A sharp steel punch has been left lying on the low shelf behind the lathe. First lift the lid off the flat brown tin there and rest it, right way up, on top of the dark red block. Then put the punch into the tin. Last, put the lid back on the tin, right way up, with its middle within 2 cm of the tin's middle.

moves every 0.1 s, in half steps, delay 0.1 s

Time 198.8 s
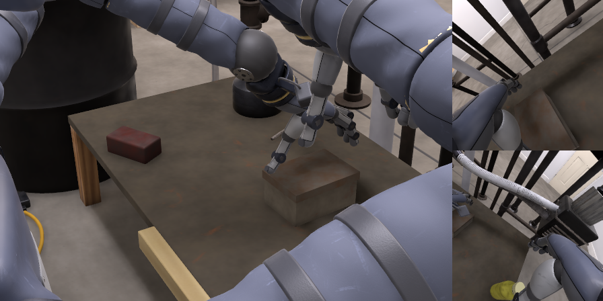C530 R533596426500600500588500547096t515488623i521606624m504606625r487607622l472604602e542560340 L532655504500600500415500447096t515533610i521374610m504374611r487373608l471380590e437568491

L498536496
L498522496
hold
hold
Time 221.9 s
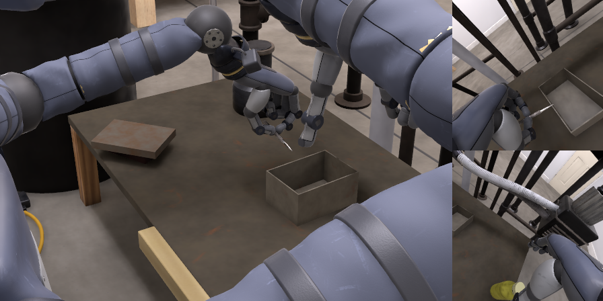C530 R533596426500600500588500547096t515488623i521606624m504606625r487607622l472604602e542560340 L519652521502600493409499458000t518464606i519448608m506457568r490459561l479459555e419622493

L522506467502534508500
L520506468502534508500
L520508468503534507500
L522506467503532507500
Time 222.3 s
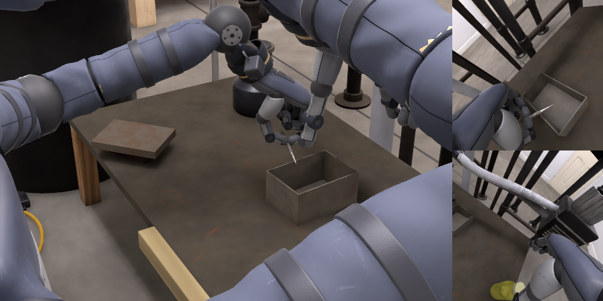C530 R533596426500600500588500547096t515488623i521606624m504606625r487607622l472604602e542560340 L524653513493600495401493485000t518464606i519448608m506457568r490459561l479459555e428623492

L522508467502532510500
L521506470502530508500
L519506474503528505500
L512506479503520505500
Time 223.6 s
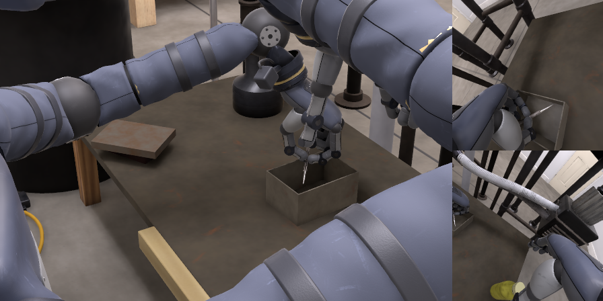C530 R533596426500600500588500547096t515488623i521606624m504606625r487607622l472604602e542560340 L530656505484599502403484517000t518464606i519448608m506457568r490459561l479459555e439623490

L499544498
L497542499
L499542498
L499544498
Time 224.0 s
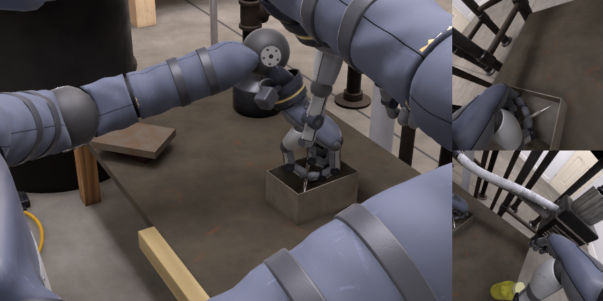C530 R533596426500600500588500547096t515488623i521606624m504606625r487607622l472604602e542560340 L530665505484599501403484518000t518464606i519448608m506457568r490459561l479459555e438627488

L499538498
L497530499
L497516499
L497506499
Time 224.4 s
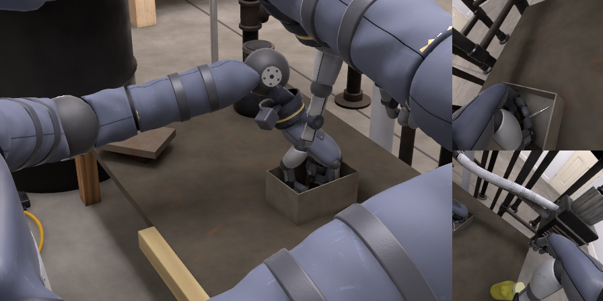C530 R533596426500600500588500547096t515488623i521606624m504606625r487607622l472604602e542560340 L531671505484599501403484518000t518464606i519448608m506457568r490459561l479459555e438629488

hold
hold
Lt500499500i500501500
Lt501500500i500501500
Lt500502500i500498500
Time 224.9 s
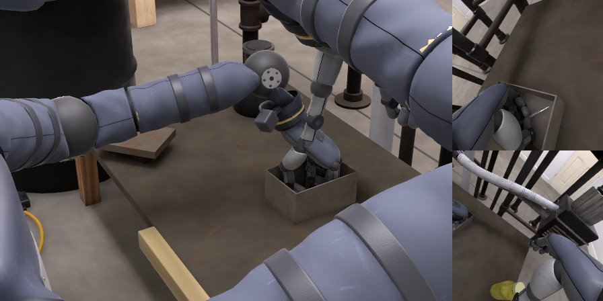C530 R533596426500600500588500547096t515488623i521606624m504606625r487607622l472604602e542560340 L531672505484599502403484517000t517464606i519448608m506457568r490459561l479459555e438629487

Lt500503500i500497500
Lt500505502i500495500
Lt500504501
Lt500503500
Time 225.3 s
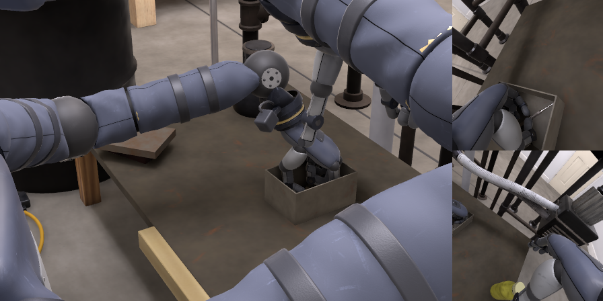C530 R533596426500600500588500547096t515488623i521606624m504606625r487607622l472604602e542560340 L530672505484599502403484517000t518466606i519445608m506457568r490459561l479459555e438629487

hold
L499490498t499501499
L499472498
L500454500t500499500i499497500m500500502r500500501l500500501
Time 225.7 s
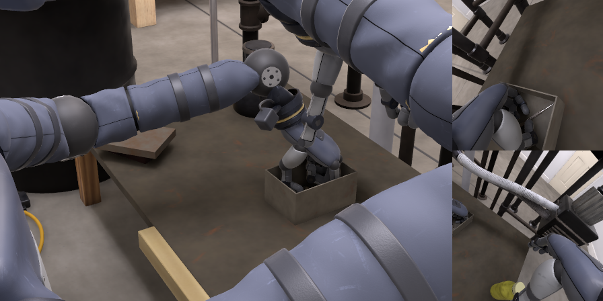C530 R533596426500600500588500547096t515488623i521606624m504606625r487607622l472604602e542560340 L531669504484599502403484517004t517469606i519443608m506457568r490459561l479459555e438628488

L500444500t500497500m500500504r500500502l500500502e520476504
L493440499m500500505
L482440500m500500502r500500502
L471450500t500499500m500500502r500500502l500500502
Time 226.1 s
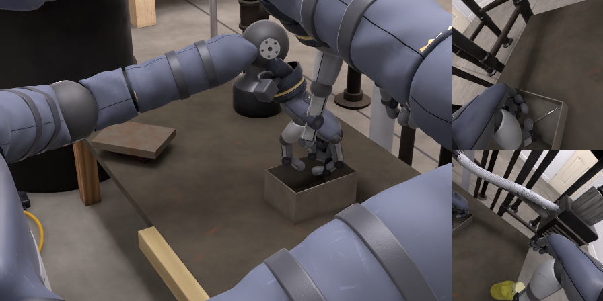C530 R533596426500600500588500547096t515488623i521606624m504606625r487607622l472604602e542560340 L529657505484599502403484517003t517466606i518440608m506457572r490459563l479459557e437623490

L463462502
L467478500m500500502r500500502
L482492500l500501501
Lr500501501
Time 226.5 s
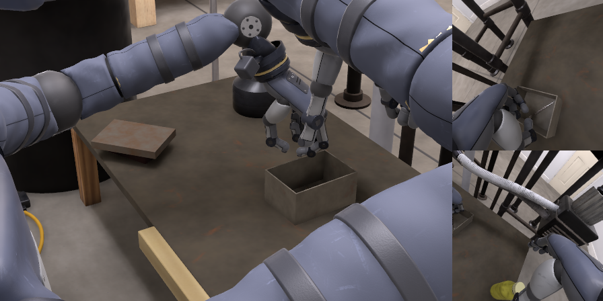C530 R533596426500600500588500547096t515488623i521606624m504606625r487607622l472604602e543560340 L523651505484599502403484517002t517466606i518440608m506457574r490459565l478460559e432621492

Lr500501501
hold
Lt500501502i500498501m500499501
Lt500514512i498482508m499496511r499500506l501501501
Lt500541516i496456508m498473535r498492527l501502514
Lt496560504i499444501m497435539r496456547l497481541
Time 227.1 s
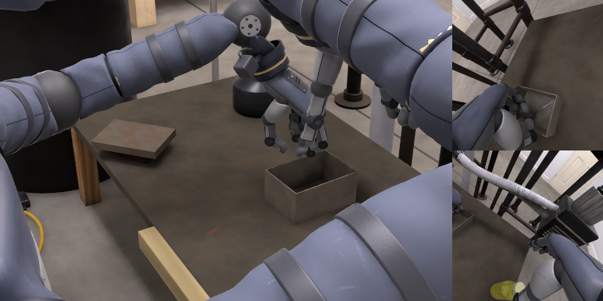C530 R533596426500600500588500547096t515488623i521606624m504606625r487607622l472604602e543560340 L523651505484599502403484517015t517473613i517430614m506455580r490460569l479461560e432621492

Lt497554491i502455494m499421522r493417535l492438540
Lt496534485i503472490m500440502r498424515l489415511
Lt500514490i503486493r501454495l490434488
Li503493496m500489495r503481491l499472483
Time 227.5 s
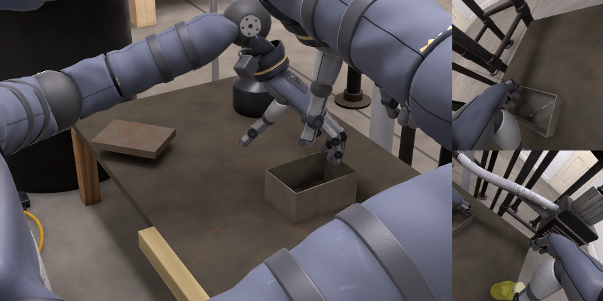C530 R533596426500600500588500547096t515488623i521606624m504606625r487607622l472604602e542560340 L523651505484599502403484517096t514532611i518375610m504377612r485382612l470392600e432621492

Lt501502497r502490494l501493492
L490500502t501497502i502500500m500499500r501497499l503498497
L474498510499502498500t500491506i501504503m500503502
L455496521500504496500t500498501i500501501m500501500
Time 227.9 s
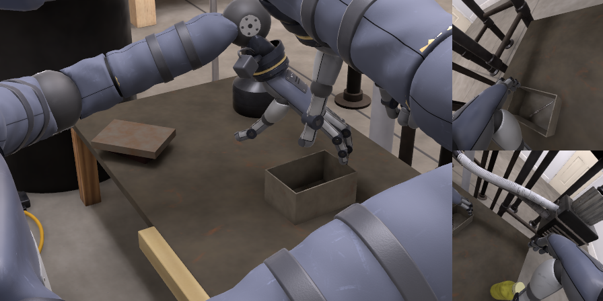C530 R533596426500600500588500547096t515488623i521606624m504606625r487607622l472604602e543560340 L522651506484599502403484518096t515535608i521371607m504371609r487371606l471380589e430621492

L439494531499506494500t500492505i500506504m500503502
L426494539497506495500t500502499i500501502m500501502
L419498545497506495500t500497502i500501501m500500501
L417504548499506494500t500492505i500504502m500502501
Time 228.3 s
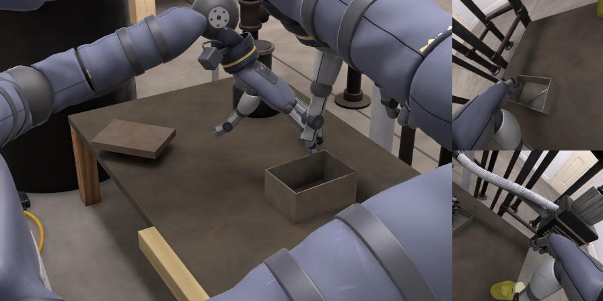C530 R533596426500600500588500547096t515488623i521606624m504606625r487607622l472604602e543560340 L509650513488599501403488522096t515529612i521375611m504374612r487373608l471380590e416619494

L416510551499506494500t500503498i500499500m500499500
L416514551498506496500t500505497m500500501
L417516550498506496500i500497499m500499500
L417516550498504496500
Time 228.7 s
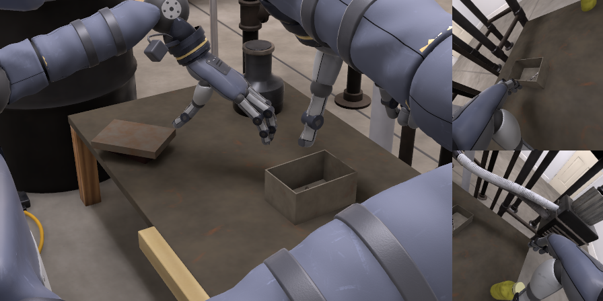C530 R533596426500600500588500547096t515488623i521606624m504606625r487607622l472604602e543560340 L491651524492600501404492527096t515531611i521374611m504373612r487373608l471380590e402614493

L416514551497504495500
L416514551497506495500
L415516549500506496500e488490499
L417516545500504496500
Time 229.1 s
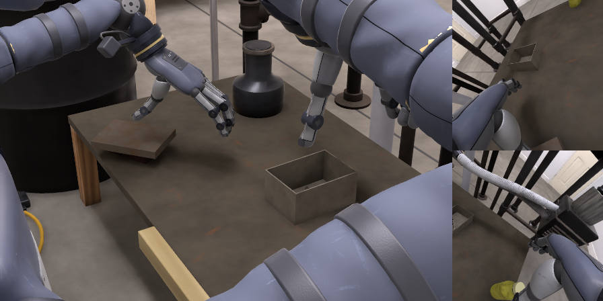C530 R533596426500600500588500547096t515488623i521606624m504606625r487607622l472604602e543560340 L474654536497600500405497531096t515533610i521374611m504373612r487373608l471380590e393609492

L422514541498504496500
L434514533499504498500
L448512525499504498500
L465506514
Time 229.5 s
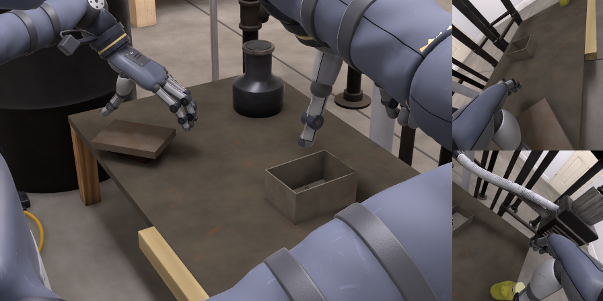C530 R533596426500600500588500547096t515488623i521606624m504606625r487607622l472604602e543560340 L460657545499600499406499534096t515533610i521374611m504373612r487373608l471380589e391608491

L483504501
L494502496
hold
hold
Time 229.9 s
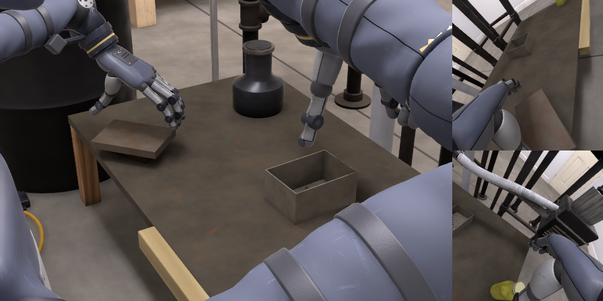C530 R533596426500600500588500547096t515488623i521606624m504606625r487607622l472604602e543560340 L457657547500600499406500535096t515533610i521374611m504373612r487373608l471380589e392608492

L495520494
L497538493
L497544495
L496536497
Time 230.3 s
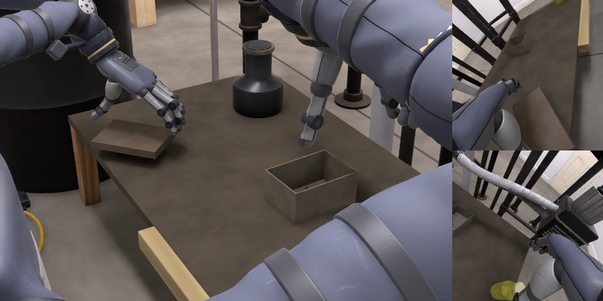C530 R533596426500600500588500547096t515488623i521606624m504606625r487607622l472604602e543560340 L457662546499600499406500535096t515533610i521374611m504373612r487373608l471380589e393610491

L496522495
hold
L496500495502500499500
hold
